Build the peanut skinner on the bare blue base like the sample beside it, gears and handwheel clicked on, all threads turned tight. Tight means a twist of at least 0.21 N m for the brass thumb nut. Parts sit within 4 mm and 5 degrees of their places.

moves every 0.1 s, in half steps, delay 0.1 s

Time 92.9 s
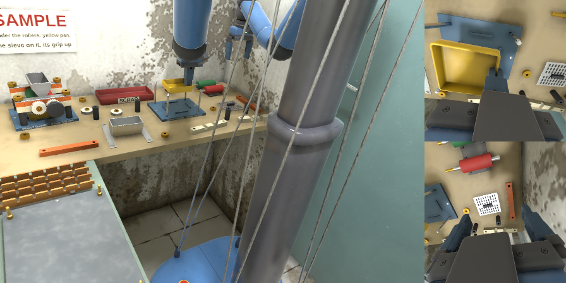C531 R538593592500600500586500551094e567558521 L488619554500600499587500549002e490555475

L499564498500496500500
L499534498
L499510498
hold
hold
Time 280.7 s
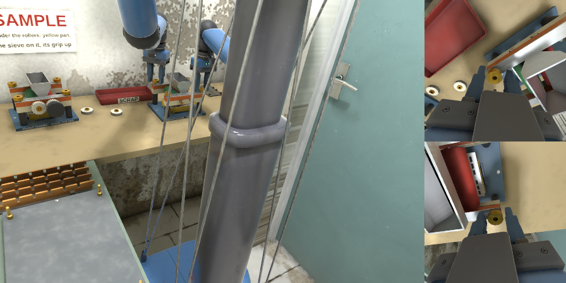C531 R502617544500600500578500563037e545569478 L455617552500600500599500484037e456550473

R500498500500392500500 L502498499500404500500
R500498500500394500500 L500500500500404500500
R500500500500394500500 L500500500500404500500
R500500500500394500500 L500500500500402500500
R500498500500394500500 L500500500500402500500
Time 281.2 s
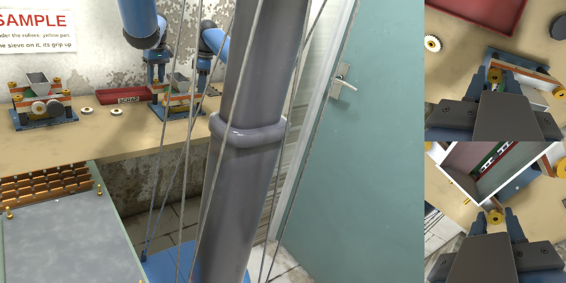C531 R502617544500600500486500599037e545569478 L455617552500600500572500570037e456550473

R500498500500394500500 L500498500500404500500
R500500500500392500500 L500498500500404500500
R499500498500392500500 L502500499500404500500
R499500498501394502500 L502500499500402500500
R502500499501394502500 L500500500500402500500
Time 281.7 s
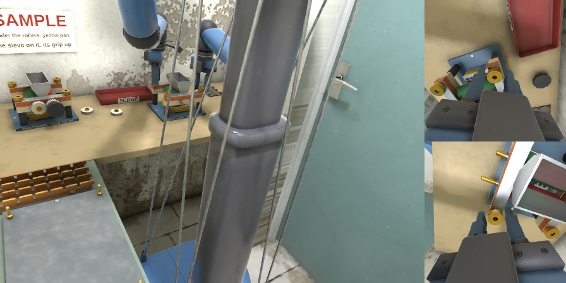C531 R502617544500600500408500539037e545569479 L455617552500600500486500599037e456550473

R502500499500400500484 L500498500500410500484
R500498500500440500500 L500498500500446500500
R500498500500480500500 L500500500500482500500
hold
R500500500
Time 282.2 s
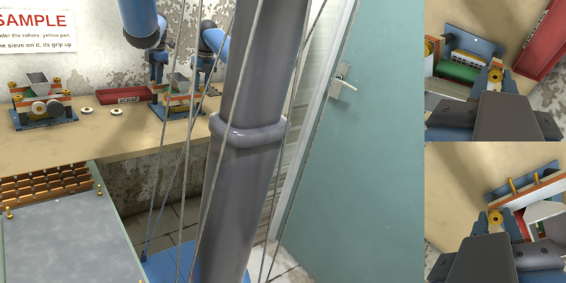C531 R502617544500600500404500472028e545569478 L455617552500600500431500572027e456550473

hold
R500500500500500500492 L500500500500500500493
L500500500500500500504
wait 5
R500500500500546500500 L500500500500542500500
R500500500500592500500 L500500500500584500500
R500500500500606500500 L500500500500596500500
R500500500500606500500 L500500500500596500500
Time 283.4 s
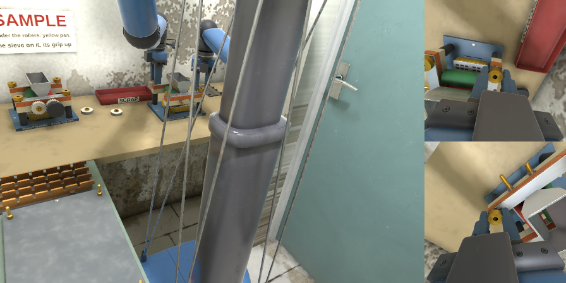C531 R502617544500600500400500506027e545569478 L455617552500600500457500590026e456550473

R500500500500606500500 L500500500500598500500
R500500500500608500500 L500500500500598500500
R500500500500608500500 L500500500500596500500
R500500500500606500500 L498500501500596500500
R500500500500606500500 L498500501500598500500
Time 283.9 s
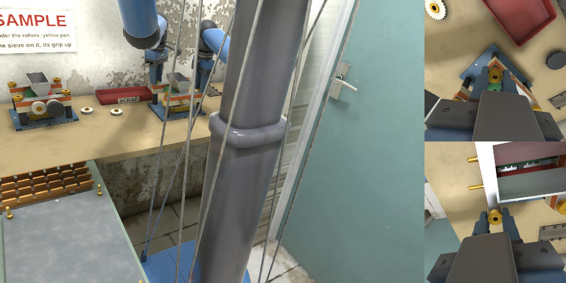C531 R502617544500600500454500589027e545569478 L455617552500600500546500589026e456550473

R500500500500606500500 L498500501500598500500
R500500500500608500500 L500500503500596500500
R500500500500608500500 L501500502500596500500
R500500500498606501500 L501500502499598498500
R500500500498606501500 L501500502499598498500
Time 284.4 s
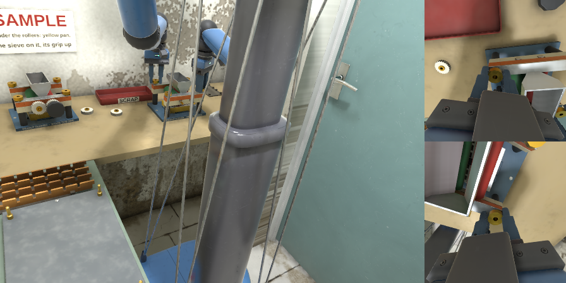C531 R502617544500600500552500585027e545569478 L455617552500600500599500515026e456550473

R500500500500606500500 L501500502500596500500
R500500500500608500500 L501500502502596499500
R500500500500608500500 L501500502500598497500
R500500500500606500500 L501500502500598500500
R500500500500606500500 L501500502500598500500
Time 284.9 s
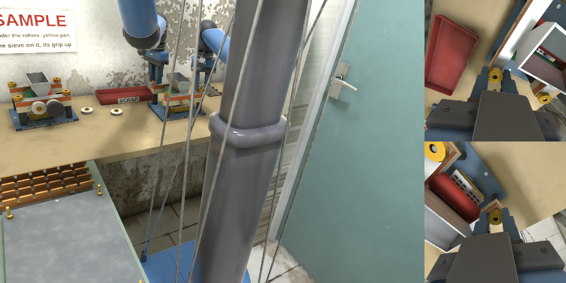C531 R502617544500600500600500500027e545569478 L455617552500600500571500429026e456550473

R500500500500608500500 L503500500499598498500
R500500500500608500500 L503500500500596500500
R500500500500608500500 L503500500500598500500
R500500500500606500500 L503500500499598498500
R500500500500606500500 L503500500499596498500
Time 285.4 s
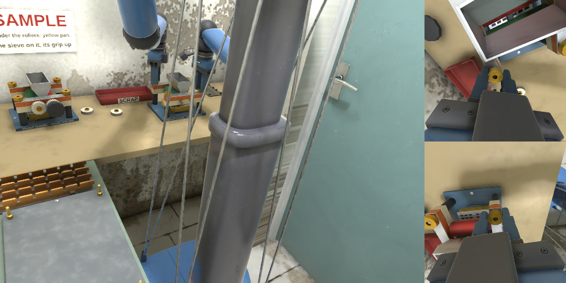C531 R502617544500600500551500414027e545569478 L455617552499600500485500401026e456550473

R500500500500608500500 L503500500500596500500
R500500500500608500500 L503500500500598500500
R500500500500606500500 L502500499499598498500
R500500500500598500510 L502500499499590498511
R500500500500562500500 L502500499500556500500
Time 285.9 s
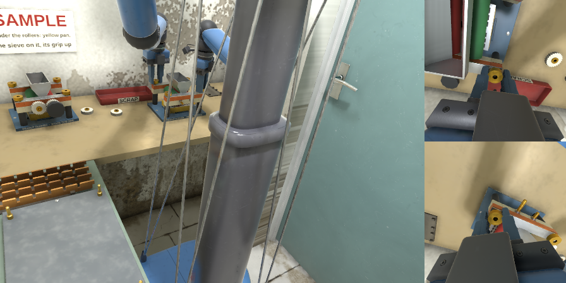C531 R502617544500600500453500412027e545569478 L455617552500600500412500453026e456550473

hold
hold
hold
hold
R500500500500492500500 L500500500500492500500
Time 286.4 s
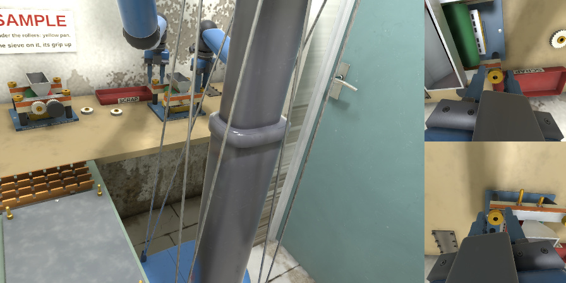C531 R502617544500600500431500428037e545569478 L455617552500600500403500476037e456550473

R500500500500452500500 L500500500500452500500
R500500500500408500500 L500500500500408500500
R500500500500390500500 L500498500500390500500
R500500500501388502500 L500498500500388500500
R502498499501388502500 L500500500500388500500
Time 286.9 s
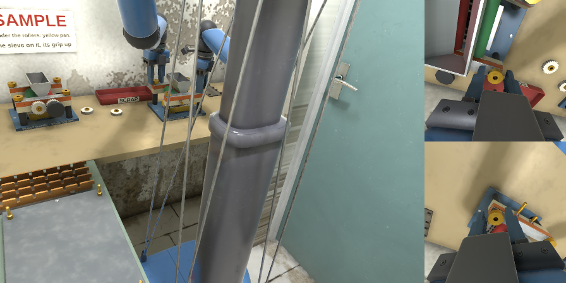C531 R502617545500600500482500402037e545569479 L455617552500600500432500427037e456550473

R500498497500386500500 L500500500500386500500
R499500498500386500500 L500498500500386500500
R500500500500386500500 L500498500500386500500
R500500500500388500500 L499500498500388500500
R500500500500388500500 L500500497500386500500
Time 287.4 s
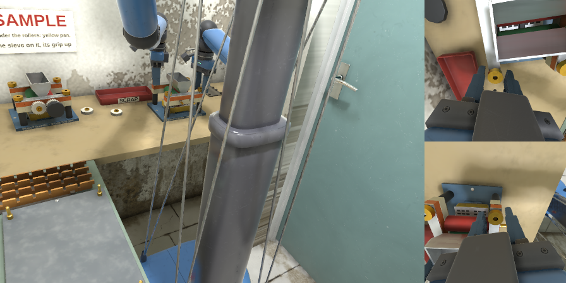C531 R502617544500600500579500439037e545569478 L455617552500600500533500406037e456550473

R500500500500386500500 L502500499500386500500
R500498500500386500500 L500500500500388500500
R500498500500386500500 L500500500500386500500
R500500500502388499500 L500500500500386500500
R500500500502388499500 L500498500500388500500
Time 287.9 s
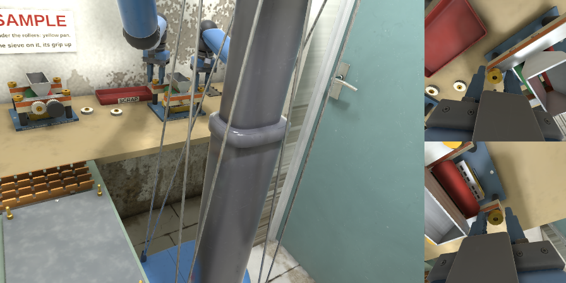C531 R502617544500600500591500542037e545569478 L455617552500600500599500486037e456550473

R502500499500386500500 L500498500500386500500
R502500499500386500500 L500500500500386500500
R500500500500386500500 L500500500500388500500
R500498500500386500500 L500500500500388500500
R500498500500386500500 L500500500500386500500
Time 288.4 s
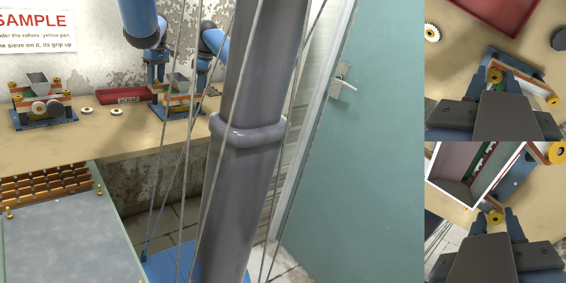C531 R502617544500600500505500600037e545569478 L455617552500600500558500581037e456550473

R500500500500388500500 L500498500500386500500
R500500500500388500500 L502498499500386500500
R500500500500386500500 L502500499500386500500
R499500498500394500484 L500500500500394500484
R499498498500436500500 L500500500500436500500
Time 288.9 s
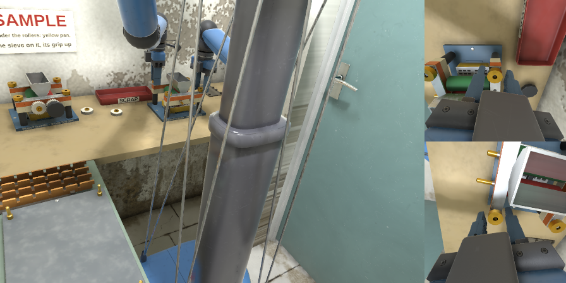C531 R502617545500600500414500551037e545569478 L455617552500600499454501589037e456550473

R500498500500478500500 L499500498500478500500
hold
R500500500 L500498500
hold
R500500500500500500492
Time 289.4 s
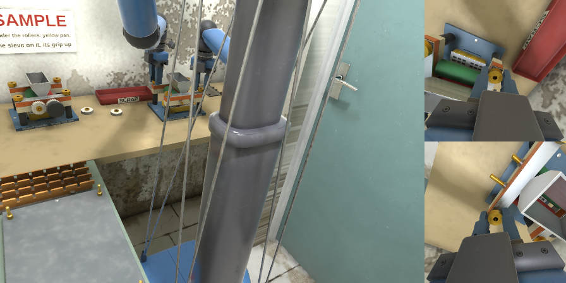C531 R502617544500600500403500524027e545569478 L455617552500600499431501572026e456550473

L500498500501500502493
L500498500501500502504
hold
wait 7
R500500500500548500500 L500498500500550500500
R500500500500598500500 L500498500500598500500
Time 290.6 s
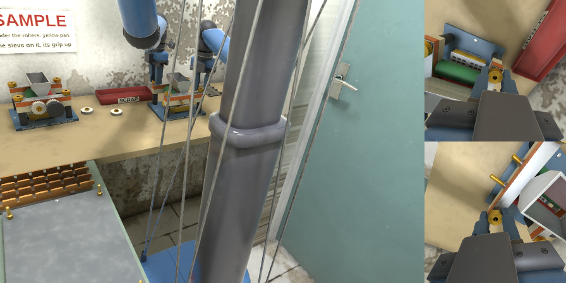C531 R502617544500600500404500529027e545569478 L455617552500600500435500576026e456550473

R500500500500612500500 L500498500500612500500
R500500500500612500500 L500498500500612500500
R500500500500614500500 L500498500500614500500
R500500500500614500500 L500498500500614500500
R500500500500614500500 L500498500499612498500
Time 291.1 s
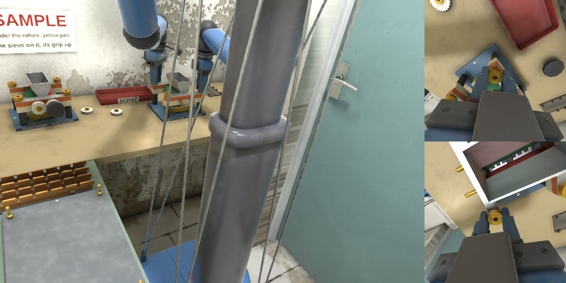C531 R502617544500600500480500598027e545569478 L455617552500600500536500593026e456550473

R500500500500614500500 L500498500499614498500
R500500500500614500500 L500498500500614500500
R500500500500614500500 L500498500500614500500
R502500499500612500500 L500498500500614500500
R502500499500612500500 L500498500500614500500
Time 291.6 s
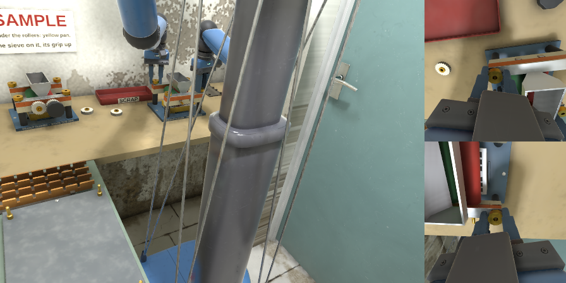C531 R502617544500600500578500563027e545569478 L455617552500600500599500511026e456550473

R500500500500614500500 L500498500500612500500
R500500500500614500500 L500498500500614500500
R500500500500612500500 L500498500500614500500
R500500500500614500500 L500498500499614498500
R500500500500614500500 L500498500499614498500
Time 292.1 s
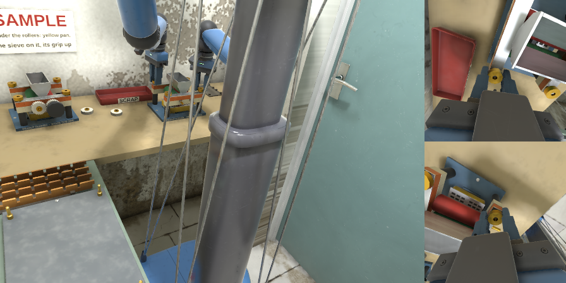C531 R502617545500600500592500461027e545569478 L455617552500600500556500417026e456550473

R500500500500614500500 L500498500500614500500
R500500500498614501500 L500498500500612500500
R500500500498614501500 L500498500500612500500
R500500500500614500500 L500498500500614500500
R500500500500612500500 L500498500500614500500
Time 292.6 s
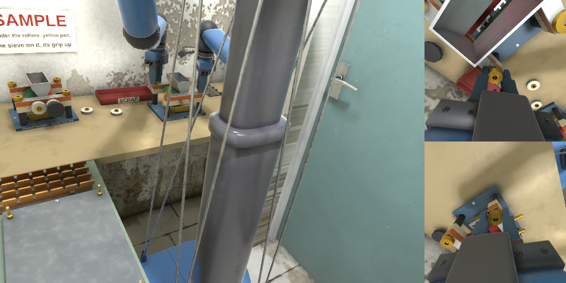C531 R502617544500600500507500400027e545569478 L455617552500600500453500412026e456550473

R500500500500614500500 L500498500500614500500
R500500500500606500510 L500498500500606500511
R500500500500564500500 L500498500500564500500
R500500500500522500500 L500498500500522500500
hold
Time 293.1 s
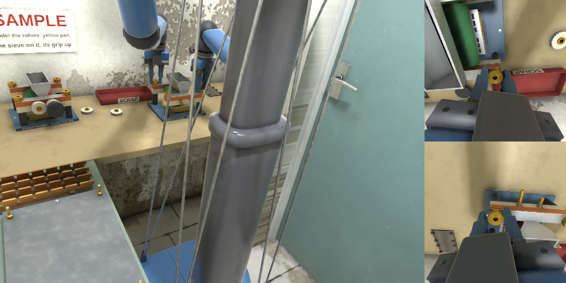C531 R502617544500600500431500428037e545569478 L455617552500600500403500476030e456550473

hold
hold
R500500500500492500500 L500500497500490500500
R500500500500450500500 L502500499500450500500
R500500500500408500500 L500500500500410500500
R502498499500390500500 L500498500500392500500
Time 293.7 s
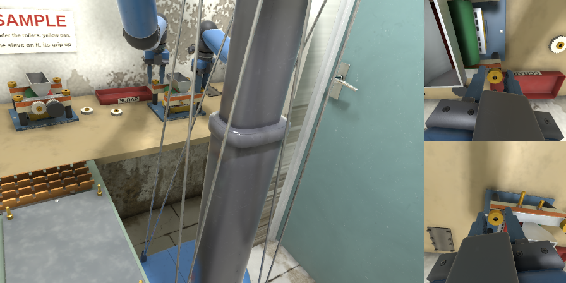C531 R502617545500600500443500418037e545569478 L455617552500600500408500461037e456550473

R502498499500388500500 L500500500500386500500
R499500498500386500500 L500500500500386500500
R499500498500386500500 L500498500500386500500
R500500500500386500500 L500498500500386500500
R500500500500386500500 L500500500500386500500
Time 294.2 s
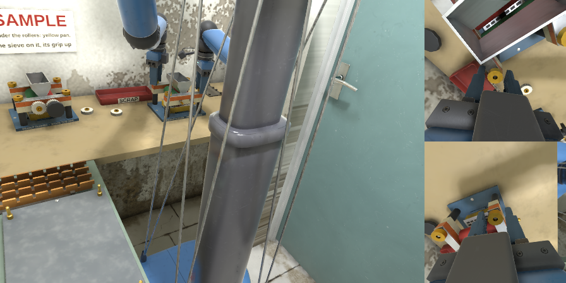C531 R502617544500600500546500411037e545569478 L455617552500600500490500400037e456550473

R500498500500388500500 L499500498500388500500
R500498500500388500500 L499500498500388500500
R500500500500386500500 L502500499500386500500
R500500500500386500500 L502500499500386500500
R500500500500388500500 L500498500500388500500
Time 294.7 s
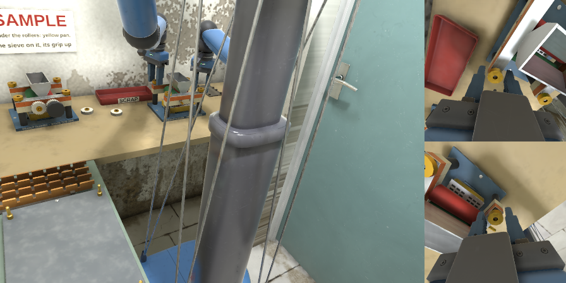C531 R502617544500600500600500499037e545569478 L455617552500600500584500446037e456550473

R500500500500388500500 L500498500500388500500
R500498500500386500500 L500500500500386500500
R500498500500386500500 L500500500500386500500
R500500500500388500500 L500498500500386500500
R500500500500388500500 L500498500500388500500
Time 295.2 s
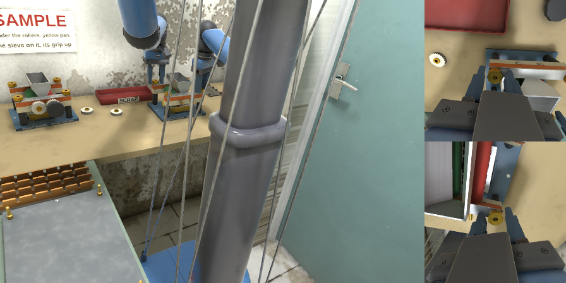C531 R502617545500600500547500588037e545569478 L455617552500600500587500549037e456550473

R500500500501386502500 L500500500500388500500
R502500499501386502500 L500500500500386500500
R502498499500388500500 L502500499500386500500
R500498500500388500500 L502500499500388500500
R500500500500386500500 L499500498500388500500
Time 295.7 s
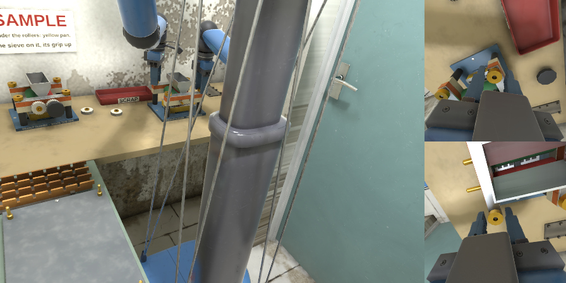C531 R502617544500600500444500583037e545569478 L455617552500600500496500600037e456550473

R500500500502394499484 L499498498500394500484
R499500498502434499500 L500498500500434500500
R499500498500478500500 L500500500501478502500
hold
L500500500
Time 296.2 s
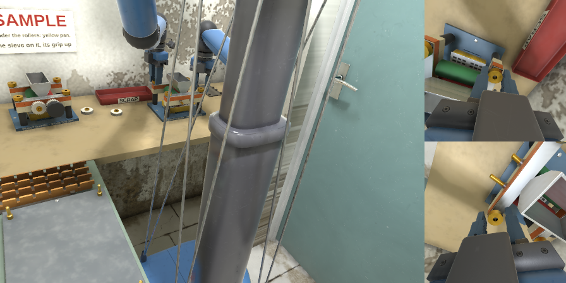C531 R502617544500600500403500524036e545569478 L455617552500600500431500572027e456550473

hold
L500500500500500500493
R500498500500500500492 L500500500500500500504
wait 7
L500502500
hold
hold
R500498500500548500500 L500502500500550500500
R500500500500598500500 L500502500500598500500
R500500500500612500500 L500502500500612500500
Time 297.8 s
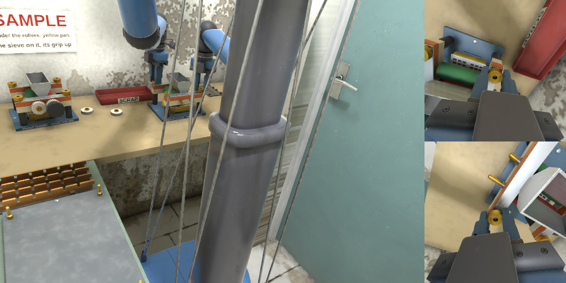C531 R502617544500600500408500538027e545569478 L455617552500600500443500582026e456550473

R500500500500612500500 L500502500500614500500
R500500500500612500500 L500502500500614500500
R500500500500614500500 L500502500500614500500
R500500500500614500500 L500502500500614500500
R500500500500614500500 L500502500500614500500
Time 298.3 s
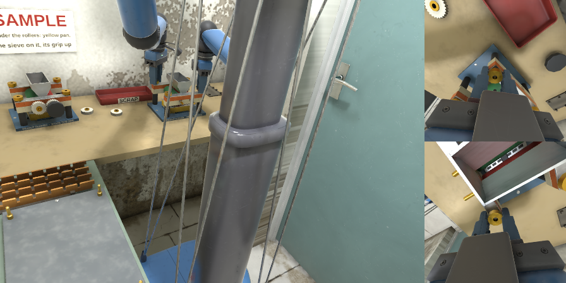C531 R502617544500600500491500600027e545569478 L455617552500600500545500589026e456550473

R500500500500614500500 L500502500500614500500
R500500500500612500500 L500502500500614500500
R500500500500614500500 L500502500500614500500
R500500500500614500500 L500502500500614500500
R500500500500614500500 L500502500500616500500
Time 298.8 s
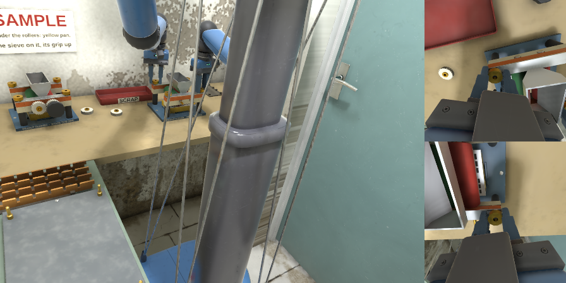C531 R502617544500600500584500554027e545569478 L455617552500600500600500501026e456550473

R500500500500614500500 L500502500500616500500
R500500500500614500500 L500502500500614500500
R500500500500612500500 L500502500500614500500
R500500500500612500500 L500502500500614500500
R500500500500614500500 L500502500500614500500
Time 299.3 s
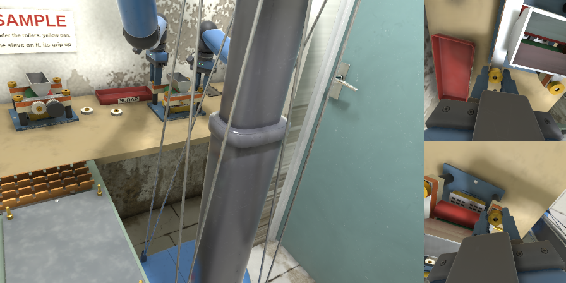C531 R502618544500600500587500451027e545569478 L455617552500600500547500412026e456550473

R500500500500614500500 L500502500500614500500
R500500500500614500500 L500502500500614500500
R500500500500614500500 L500502500500614500500
R500500500500612500500 L500502500500614500500
R500500500500612500500 L500502500500614500500
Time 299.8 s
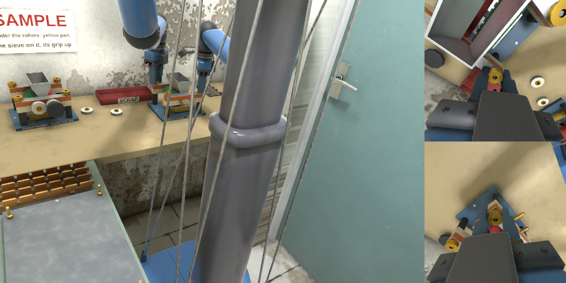C531 R502618544500600500496500400027e545569478 L455617552500600500443500418026e456550473

R500500500500606500510 L500502500500606500511
R500500500500566500500 L500502500500566500500
R500500500500522500500 L500502500500524500500
hold
hold
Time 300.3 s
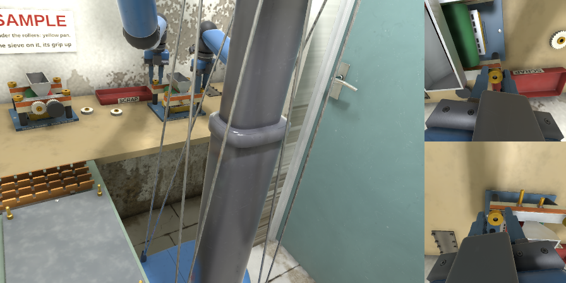C531 R502618544500600500431500428037e545569478 L455617552500600500403500476030e456550473

hold
R500498500500492500500 L500500500500492500500
R500498500500452500500 L500500500500452500500
R500500500500408500500 L500498500500408500500
R500500500500390500500 L500498500500390500500
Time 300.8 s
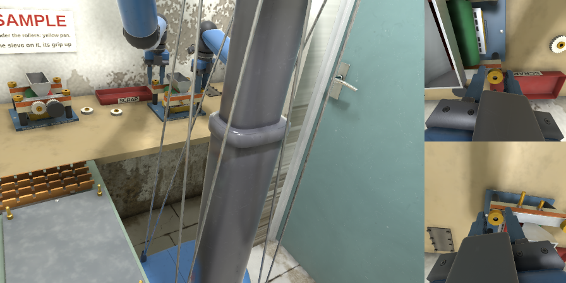C531 R502618545500600500443500418037e545569478 L455618552500600500408500461037e456550473

R500500500500388500500 L500500500500388500500
R500500500500386500500 L500500500500386500500
R500500497500386500500 L499500498500386500500
R500498497500388500500 L499500498500386500500
R500498500500386500500 L502500499500386500500
